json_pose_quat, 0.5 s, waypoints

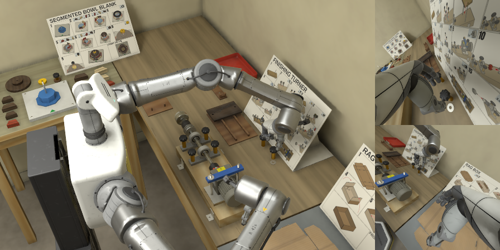R 477 -264 247, -22 12 -97, 89 43 -14, 89, tips 10 -2 134, 25 104 136, 6 104 135, -12 104 131. L 716 152 90, 0 0 -100, 14 -99 0, 49, tips 13 -18 134, 26 -83 135, 6 -84 135, -11 -44 71. Base. Camera 127 -1173 1492, 14 73 -66, 96 -26 -9
{"right": {"position": [0.477, -0.264, 0.247], "rotation": [0.125, -0.532, -0.838, 0.007], "gripper": 0.089, "thumb": [0.010, -0.002, 0.134], "index": [0.025, 0.104, 0.136], "middle": [0.006, 0.104, 0.135], "ring": [-0.012, 0.104, 0.131]}, "left": {"position": [0.716, 0.152, 0.090], "rotation": [0.001, 0.997, 0.072, -0.001], "gripper": 0.049, "thumb": [0.013, -0.018, 0.134], "index": [0.026, -0.083, 0.135], "middle": [0.006, -0.084, 0.135], "ring": [-0.011, -0.044, 0.071]}, "base": [0.000, 0.000, 0.000]}

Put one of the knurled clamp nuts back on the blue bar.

{"right": {"middle": [0.006, 0.105, 0.135], "ring": [-0.012, 0.105, 0.131]}, "left": {"position": [0.716, 0.153, 0.055], "rotation": [0.001, 0.997, 0.072, 0.000], "thumb": [0.014, -0.019, 0.134], "middle": [0.006, -0.083, 0.135], "ring": [-0.011, -0.044, 0.070]}}
